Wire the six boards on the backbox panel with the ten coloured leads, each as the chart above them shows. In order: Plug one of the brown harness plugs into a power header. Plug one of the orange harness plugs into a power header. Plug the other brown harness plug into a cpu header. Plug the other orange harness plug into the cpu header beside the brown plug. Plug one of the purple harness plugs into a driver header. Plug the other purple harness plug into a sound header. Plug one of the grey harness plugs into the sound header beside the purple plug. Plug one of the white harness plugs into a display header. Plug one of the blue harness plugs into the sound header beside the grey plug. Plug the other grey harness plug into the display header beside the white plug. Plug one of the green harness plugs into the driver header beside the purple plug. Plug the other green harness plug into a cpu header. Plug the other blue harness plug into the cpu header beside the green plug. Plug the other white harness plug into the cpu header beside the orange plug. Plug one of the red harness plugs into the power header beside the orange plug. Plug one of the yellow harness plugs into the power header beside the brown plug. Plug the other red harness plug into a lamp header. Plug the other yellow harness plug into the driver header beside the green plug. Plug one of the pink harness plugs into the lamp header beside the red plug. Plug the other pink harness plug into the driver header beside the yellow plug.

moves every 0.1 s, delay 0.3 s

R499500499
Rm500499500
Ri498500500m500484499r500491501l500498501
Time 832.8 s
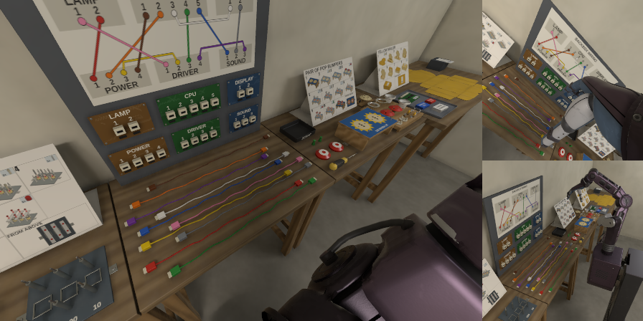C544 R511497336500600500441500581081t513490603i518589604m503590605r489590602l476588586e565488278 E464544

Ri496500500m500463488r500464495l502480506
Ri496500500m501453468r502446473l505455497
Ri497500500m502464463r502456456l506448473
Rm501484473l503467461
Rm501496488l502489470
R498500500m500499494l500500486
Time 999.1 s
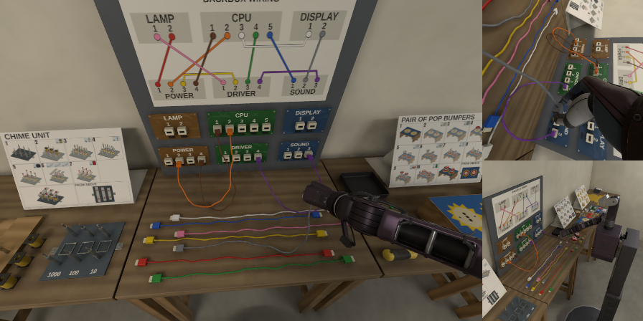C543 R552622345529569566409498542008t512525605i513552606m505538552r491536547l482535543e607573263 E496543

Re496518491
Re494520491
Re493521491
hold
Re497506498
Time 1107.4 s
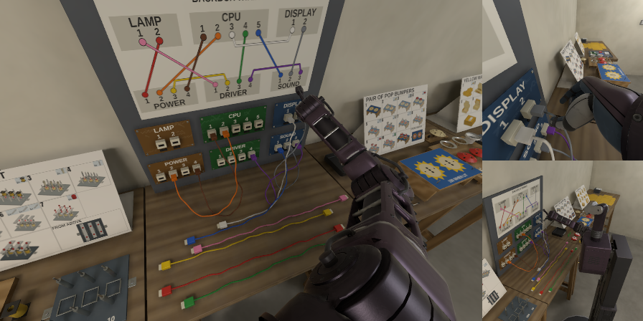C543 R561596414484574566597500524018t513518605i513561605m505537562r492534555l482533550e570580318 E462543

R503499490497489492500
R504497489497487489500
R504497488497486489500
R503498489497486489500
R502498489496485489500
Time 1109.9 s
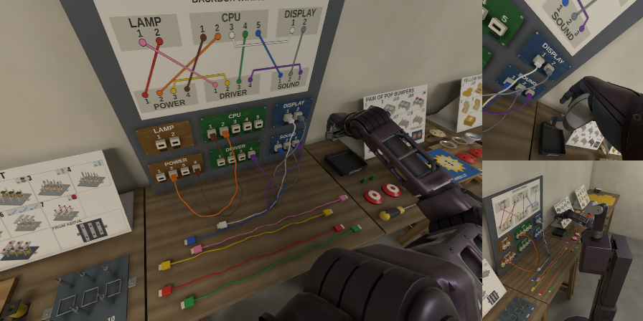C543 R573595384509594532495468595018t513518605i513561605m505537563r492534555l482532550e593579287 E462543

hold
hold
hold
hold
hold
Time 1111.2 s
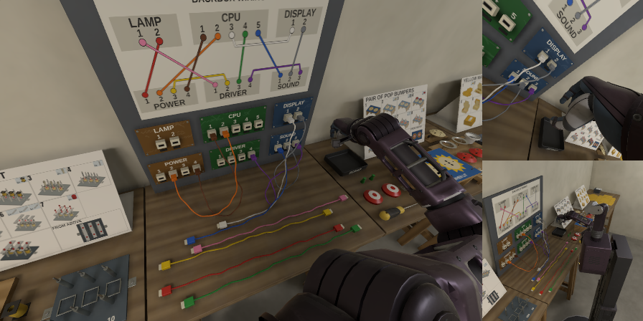C543 R573596382510594532494469595018t513518605i513561605m505537563r492534555l482532550e594579285 E462543

Re487522505
Re486521506
Re489515505
hold
hold
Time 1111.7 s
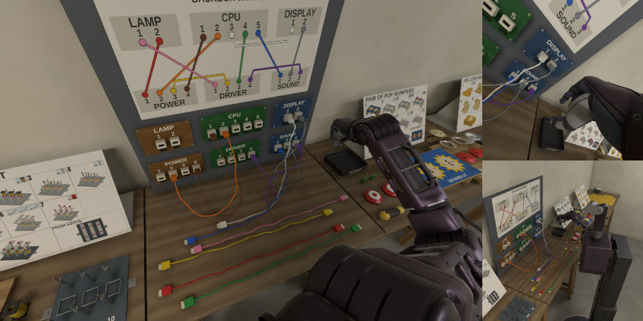C543 R573595382510594532494468595018t513518605i513561605m505537563r492534555l482532550e588590287 E462543

hold
B499500496
B496500483
B492500465
B488500449
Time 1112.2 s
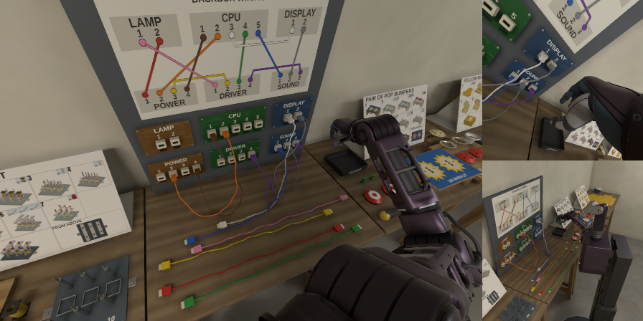C543 R573596382510594532494469595018t513518605i513561605m505537563r492534555l482532550e587591288 E462543

B485500439
B484501436
B485501440
B488501448
B492500462
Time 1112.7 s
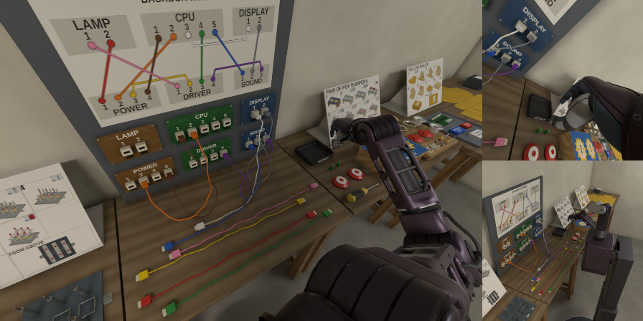C543 R573596382510594532494469595018t513518605i513561605m505537563r492534555l482532550e586591288 E462543

B496500480
hold
hold
hold
hold
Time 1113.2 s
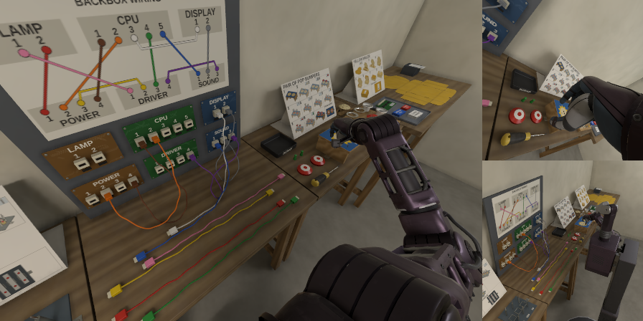C543 R573596382510594532494468595018t513518605i513561605m505537563r492534555l482532550e586591288 E462543

hold
E503500
E521500
E548500
E571500
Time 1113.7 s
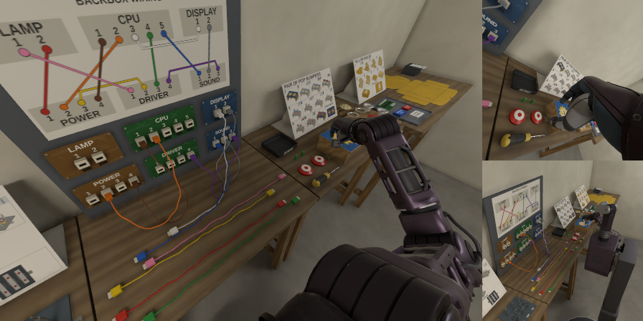C543 R574596382510594532494468595018t513518605i513561605m505537563r492534555l482532550e587591288 E463543

E574500
E555500
hold
hold
hold
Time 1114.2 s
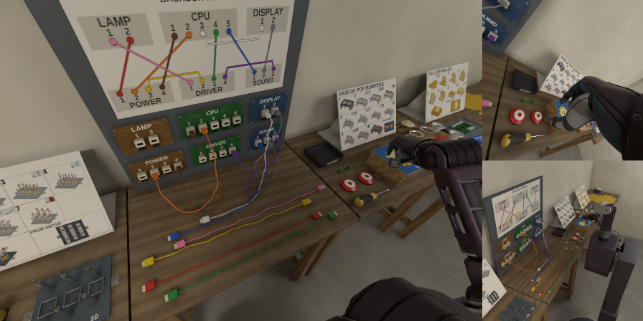C543 R615596352519594528522469592018t513518605i513561605m505537563r492534555l482532550e599591258 E480543

hold
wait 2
R495505500499498498500
R491513499497495496500
R486524498495491494500
R481533498494488492500
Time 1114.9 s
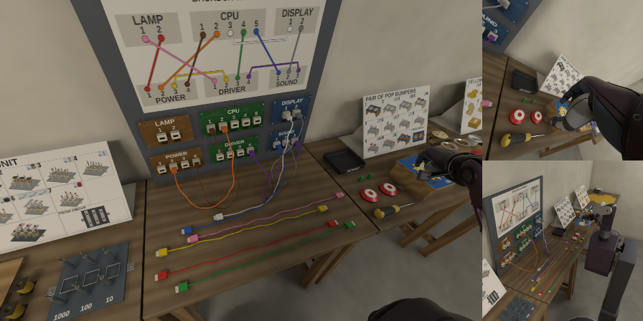C543 R619596346521594526525469592018t513518605i513561605m505537563r492534555l482532550e600592253 E482543

R478537498493487491500
R477538498492486490500
R477539497492486490500
R477540497493486491500
R478541498493486491500
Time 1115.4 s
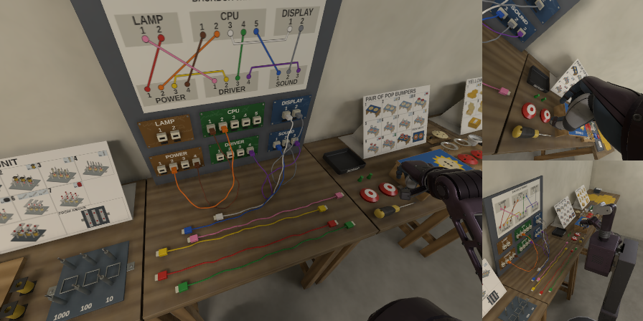C543 R611611345529593521504477597018t513518605i513561605m505537563r492534555l482532550e598594249 E482543

R480542498493487491500
R483544497493488492500
R487544497495490494500
R491535498497493496500
R494523499498496497500
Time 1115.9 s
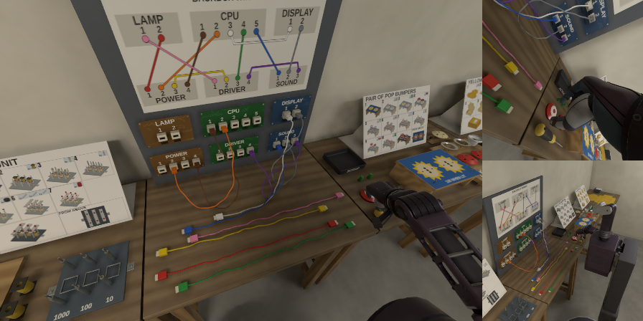C543 R600636344541590517474493596018t513518605i513561605m505537563r492534555l482532550e597597248 E482543

R497510499
hold
R499500500
hold
hold
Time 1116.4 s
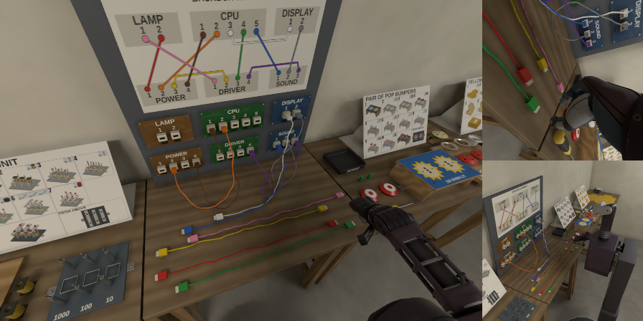C543 R598647343544588517467498594018t513518605i513561605m505537563r492534555l482532550e595599249 E482543

hold
R497503499501500497500
R494508498503499493500
R491513498505499489500
R489517498506499487500
R489519498506499486500
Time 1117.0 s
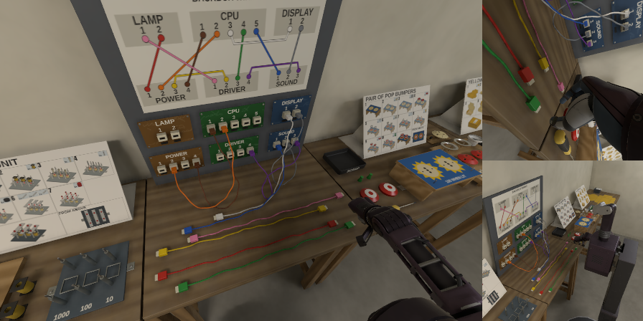C543 R597649343548586519467498594018t513518605i513561605m505537563r492534555l482532550e592602248 E482543

R490518498505499487500
R493517498503499492500
R496516499501500496500
R498512500
R499508500
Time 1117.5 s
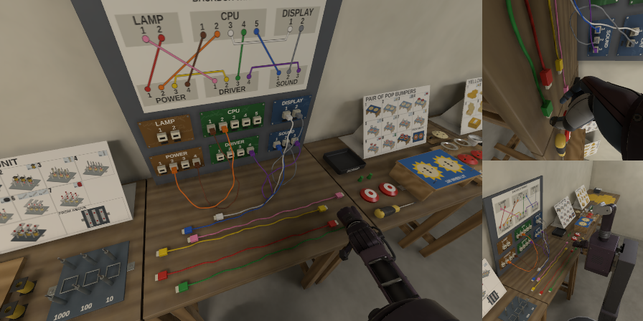C543 R593658342564572527464497593018t513518605i513561605m505537563r492534555l482532550e580614244 E482543

hold
hold
Rt500506500i500495500
hold
Rt500506500i500495500
Rt500505500i500495500
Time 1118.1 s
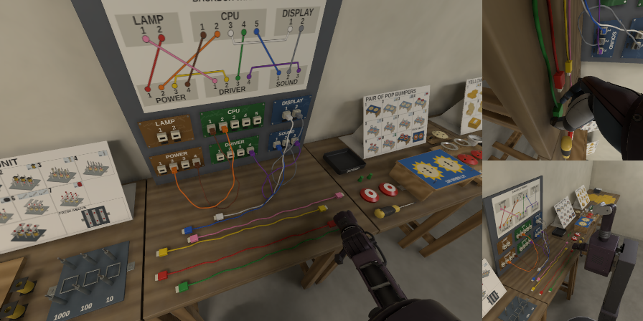C543 R593662342565571527465497594018t512518605i513560605m505537563r492534555l482532550e577616244 E482543

Rt500505500i500495500
Rt500502500i500498500
Rt501508498i501493498m500500499l500501499
Rt502514495i502487495m500500497r500500498l500500498
Rt502519493i503482493
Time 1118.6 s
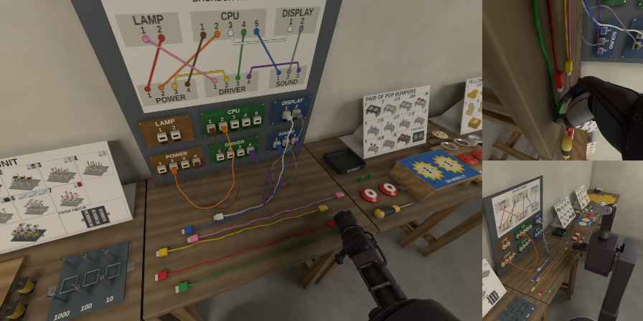C543 R593662342565571527465497594008t512525605i513555606m505537563r492534555l482532550e577616244 E482543

Rm500500497r500500498l501500498
Rt502519493m500500497r500500498l501500498
Ri503482494r500500498
Rm500500497r500500498l500500498
R499499500500499500500t502521492i503479492r499500498l500500498
R498493500500497500500t503524490i505476489m500500498r499500498
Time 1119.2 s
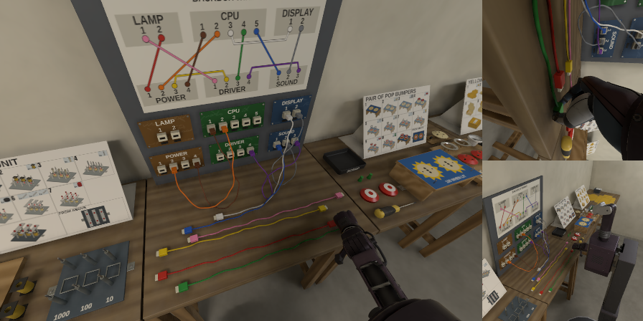C543 R593662342565571527465497594006t512527604i513554605m505537558r492534552l483533547e577616244 E482543

R496485499500494500500i505475489m500500498r500500498l500500498
R489474498500490500500m500500498r500501498l500501498
R481465498500486500500t503525489m500500498r500501498
R472463498500483499500
R465467498500482499500
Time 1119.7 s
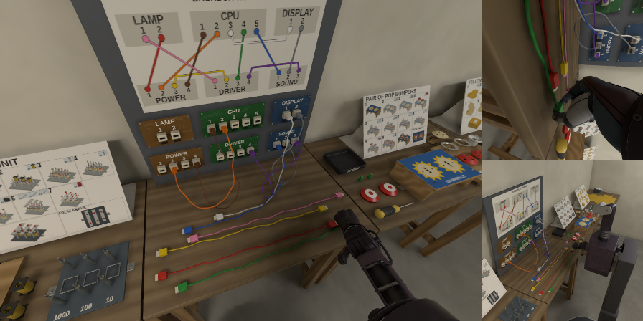C543 R591655342563571533457497590006t512527604i513553605m505537555r492534549l482533544e583611242 E482543

R458475498500482500500
R452482498500482500500
R449487498500482500500
R448489499500482500500
R449490498500483500500
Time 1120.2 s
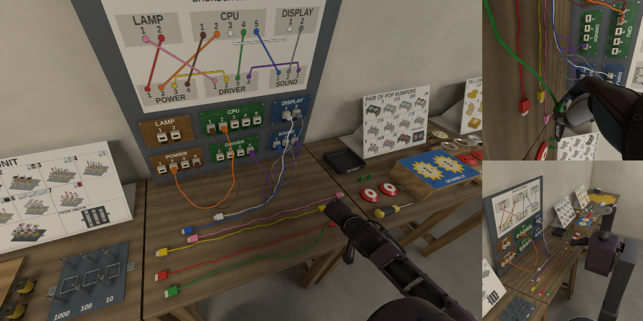C543 R568639341548570553428497569006t512527604i513553605m505537553r492535548l482534543e594600244 E482543

R449490498500483500500
R448490499500482500500
R448490499500482500500
R449490499500482500500
R448490499500482500500
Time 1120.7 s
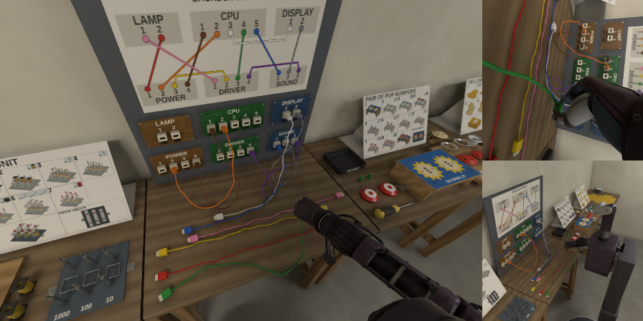C543 R540634341529570566410498542006t512527604i513553605m505537553r492535548l482534543e595599255 E482543

R448490499500482500500
R448490499500483500500
R448490499500482500500
R447490499500482500500
R448490499500483500500
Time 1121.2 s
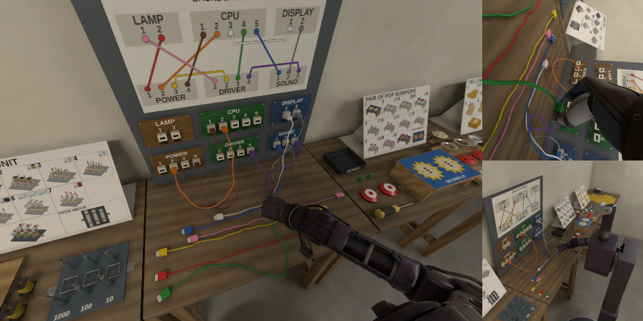C543 R515629340510569571401499515006t512527604i513553605m505537553r492535548l482534543e589601271 E482543

R448489499500482500500
R450489499499482500500
R453491499499484500500
R464493499500488500500
R477495499500492500500
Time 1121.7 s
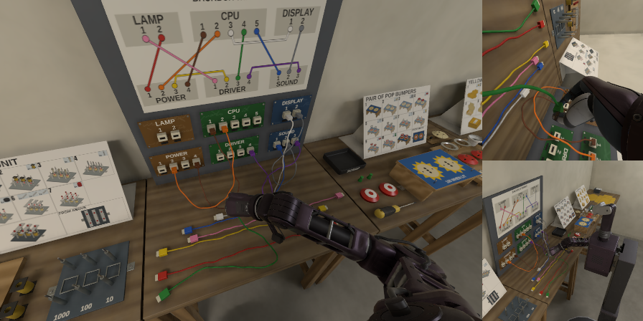C543 R488624340487569571402499482006t512527604i513553605m505537553r492535548l482534543e575605289 E482543

R489497499
R496499499
Rt502524490m500501499r500501499l500501500
hold
B501499500
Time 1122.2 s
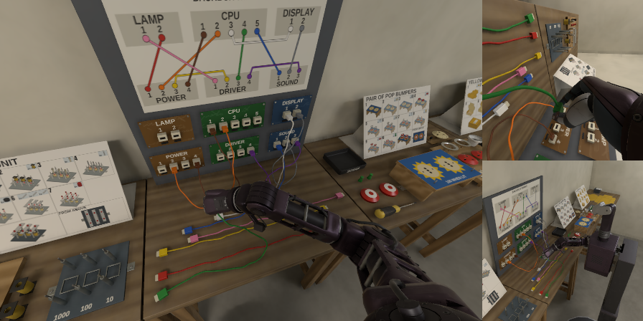C543 R476622339478570568405500470006t512527604i513553605m505537553r492535548l482534543e567605296 E482543

B504493500
B511481501
B518468501
B524458501
B528452501
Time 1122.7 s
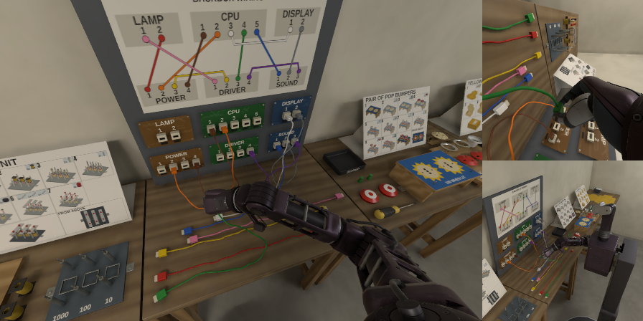C543 R477621340478569569405500470006t512527604i513553605m505538552r492536547l482535543e569605297 E482543

B529451501
B527453501
B522461501
B517471501
B509485500
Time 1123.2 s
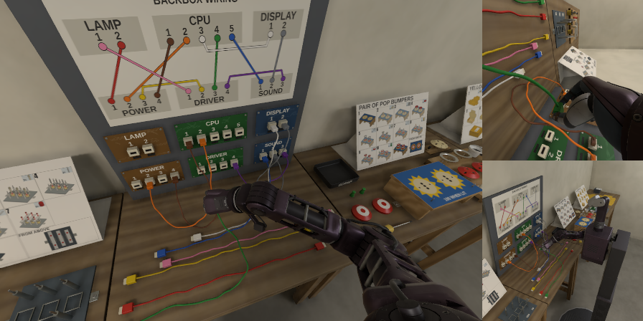C543 R476622339478570568405499470006t512527604i513553605m505538552r492536547l482535543e567605295 E482543

hold
hold
hold
hold
hold
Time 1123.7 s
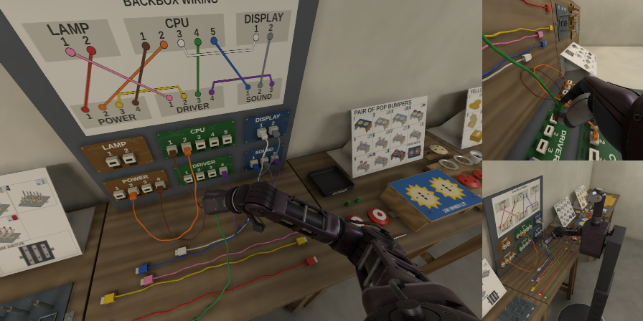C543 R476621339478570568405500470006t512527604i513553605m505538552r492536547l482535543e567605296 E482543

hold
hold
hold
hold
hold
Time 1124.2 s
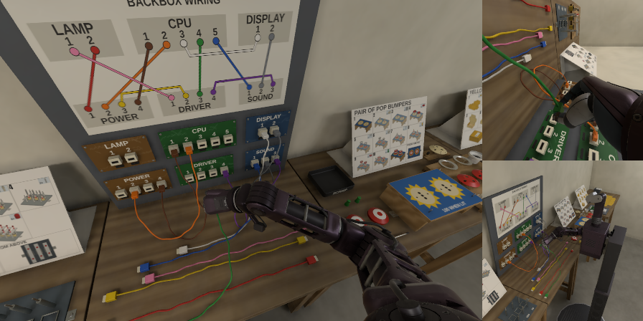C543 R476622339478570568405499470006t512527604i513553605m505538552r492536547l482535543e567605295 E482543

R500502504
R499505509
R499509518499499500500
R499514526498498500500
R499518535497497500500
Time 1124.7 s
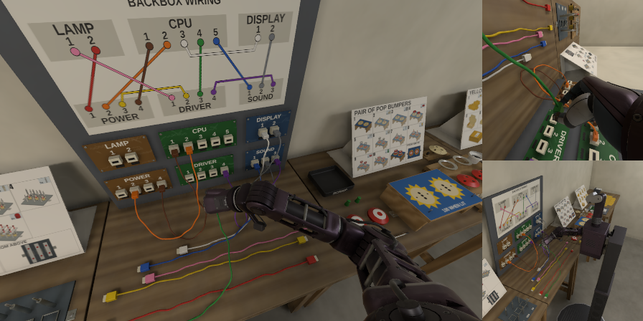C543 R476623341478570568405500470006t512527604i513553605m505538552r492536547l482535543e567604296 E482543

R499520539497497500500
R498518539498498500500
R497516535499498500500
R496512529499499500500
R495509524
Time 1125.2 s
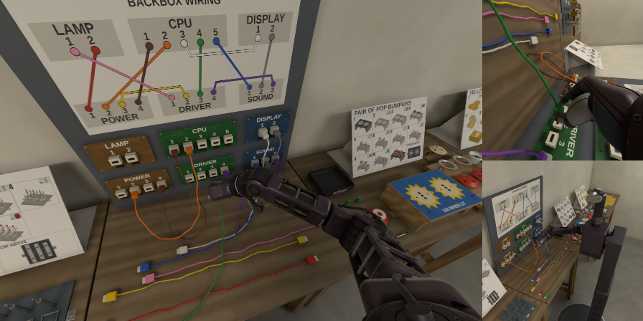C543 R476632360475573564406498466006t512527604i513553605m505538552r492536547l482535543e562600303 E482543

R494506520500500500500
R494504516
R496502511
R497501505
R499500502
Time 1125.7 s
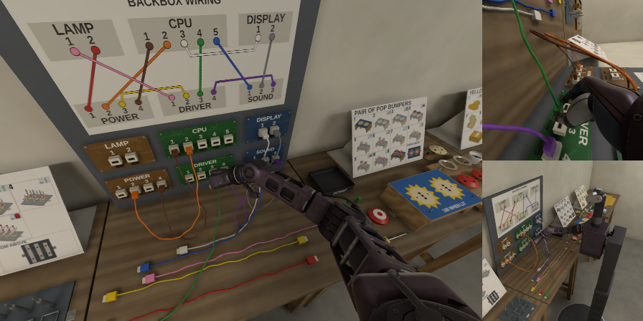C543 R474637373474574563407497465006t512527604i513553605m505538552r492536547l482535543e552599309 E482543

hold
hold
hold
hold
hold
hold
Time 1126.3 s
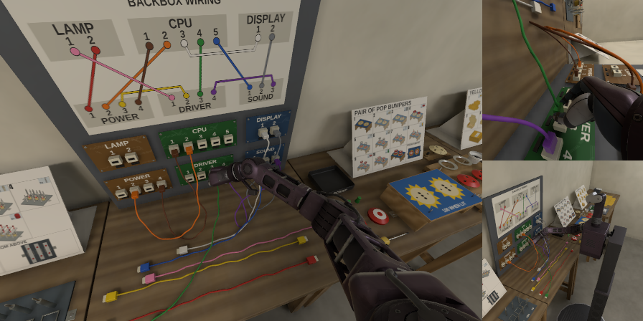C543 R473638375474573563406497465006t512527604i513553605m505538552r492536547l482535543e550599309 E482543

R500499497
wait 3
R499499501500500502500
R498499504500501503500
R498499504
R498499503500500501500
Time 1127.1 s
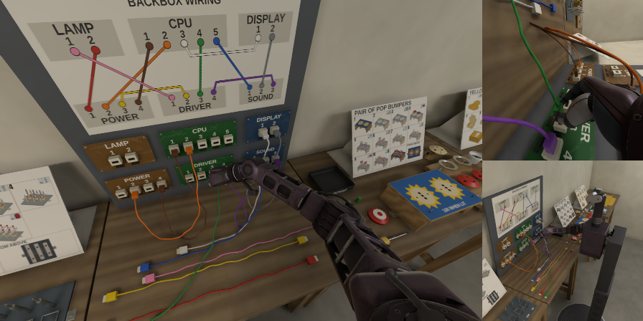C543 R473637375474573563406497465006t512527604i513553605m505538552r492536547l482535543e551599309 E482543

R499499502
R499499502
R498500501502500500500
R498500500
R498499501500500499500
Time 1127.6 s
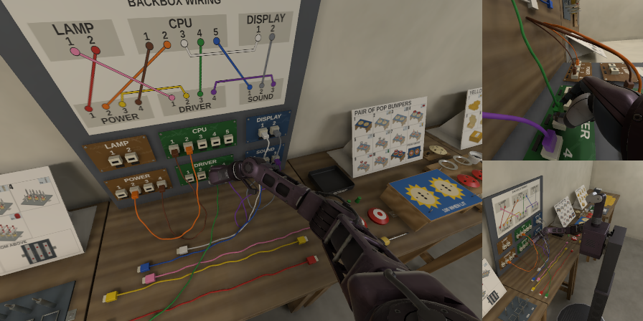C543 R473637377472573563406494465006t512527604i513553605m505538552r492536547l482535543e549599309 E482543

R498498502497500498500
R498499501498500498500
R498500501501500499500
hold
R499500501
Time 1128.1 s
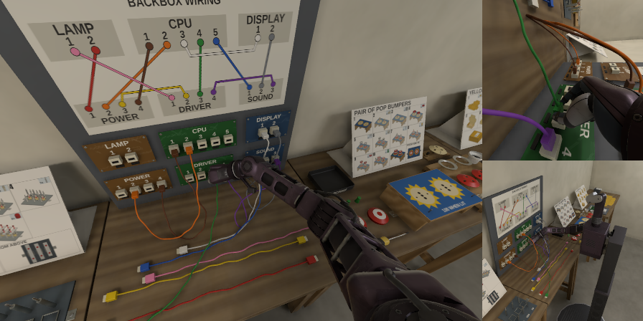C543 R472637378473574562406495465006t513527604i513553605m505538552r492536547l482535543e547598311 E482543

hold
hold
R499502501504500502500t503528487i506472486
R499503502507499503500t505536481i508465479
R499501503502499500500t504537480i508464478
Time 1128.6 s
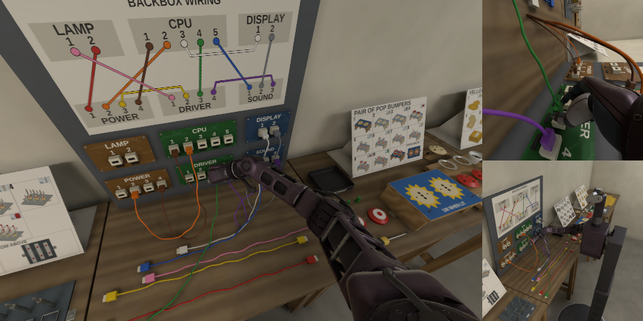C543 R472637378473573563406496465006t513527604i513553605m505538552r492536547l482535543e547598311 E482543

R498498504496499497500t504537479i508463477
R498497505494499497500
R498498505496499498500
R498501505502499499500
R498504504507499501500
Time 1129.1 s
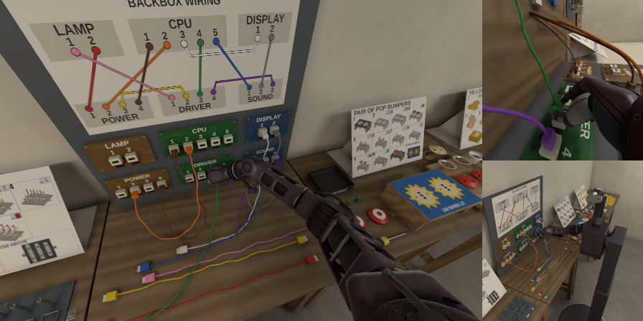C543 R472637379473573563407497463005t514528604i513553605m505538552r492536547l482535543e546598311 E482543

R498505503510500502500
R498504504509500502500
R498500505501500500500
R497496506491500497500
R497494507486500495500
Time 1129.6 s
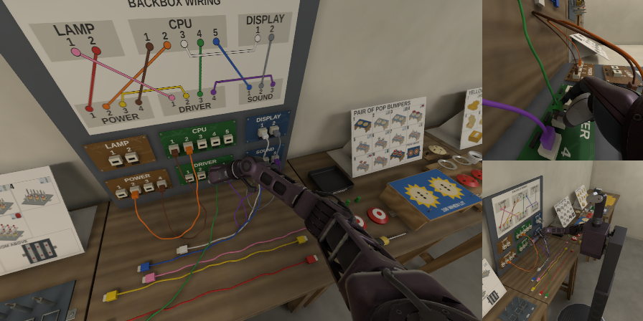C543 R472638379471566569408499462005t514528604i513554605m505538552r492536547l482535543e547600310 E482543

R497494506487500495500
R498498505497500499500t502535480i508462476
R498503504508500503500
R499506502515500505500
R499507503514500504500
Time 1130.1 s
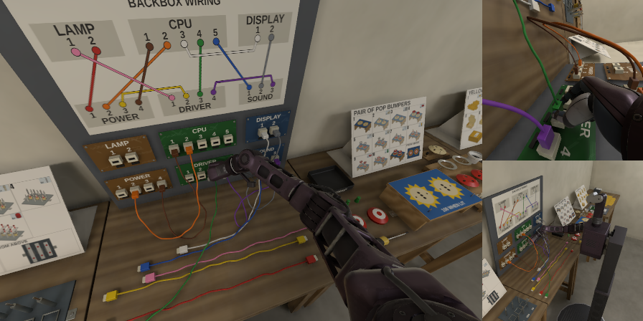C543 R472637380475578557408498461005t515528604i513554605m505538552r492536547l482535543e543596314 E482543

R498503505503500500500t500535480
R497498506492500497500
R497495507486500496500
R497494507487500496500
R497499505497500499500
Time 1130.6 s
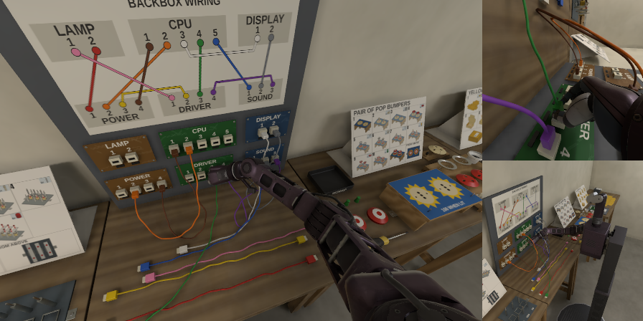C543 R472638380472569566408500461005t515529604i513554605m505538552r492536547l482535543e545598312 E482543

R498503503508500502500
R498503502509500502500
hold
hold
R498502504505500502500
